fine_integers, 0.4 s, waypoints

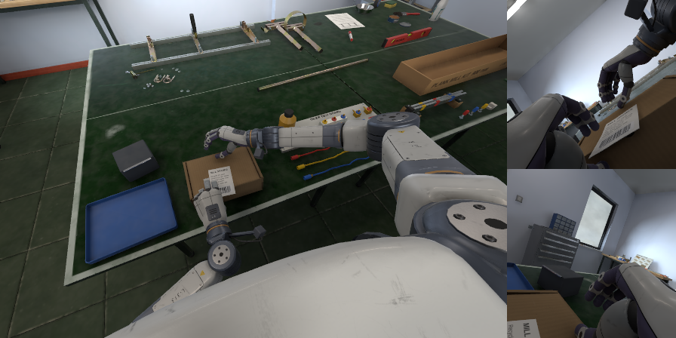R 600 -69 872, 16 68 -71, 59 51 62, 32, tips 16 24 124, 21 71 125, 4 72 125, -12 72 121, -27 74 110. L 450 -24 853, 75 -2 -66, -66 2 -75, 40, tips 15 -17 124, 24 -72 125, 6 -72 125, -10 -40 66, -21 -39 59. Base. Camera 115 -26 1425, 53 -22 -82, -38 -93 0
60037,-6868,87240,-9778,-26502,-11433,3241,1586,2412,12434,2091,7143,12531,374,7163,12515,-1226,7196,12121,-2704,7444,10950,44969,-2395,85292,-16945,17535,-7828,4008,1470,-1713,12416,2363,-7199,12502,628,-7243,12504,-959,-3983,6598,-2136,-3940,5930,0,0,0

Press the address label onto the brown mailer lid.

55986,-7399,86558,-9817,-26469,-11333,4618,733,994,12440,2091,7114,12550,421,7117,12507,-1229,7190,12124,-2710,7426,10951,45216,-1038,82747,-16949,17617,-7858,3627,1527,-2098,12387,2361,-7226,12482,625,-7251,12501,-962,-3975,6598,-2114,-3939,5866,1,71,2
